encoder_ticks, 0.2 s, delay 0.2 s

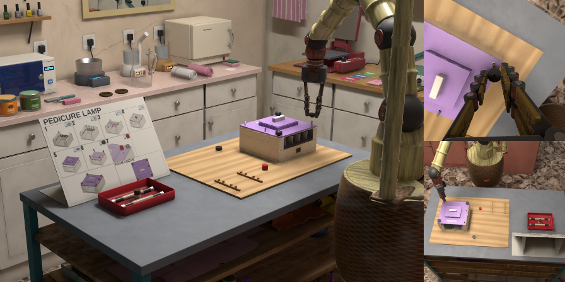R joints 35 19 27 82 0 52 -147, 540 -352 174, 1 -1 -100, -92 -38 0, 25. Torso joints 264. Base. Camera -692 1731 844, 61 -73 -31, -77 -64 0
2442,2260,2357,2981,2047,2635,373,25,264,0,0,2048

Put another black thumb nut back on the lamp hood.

2446,2276,2365,2975,2047,2614,370,19,264,0,0,2048
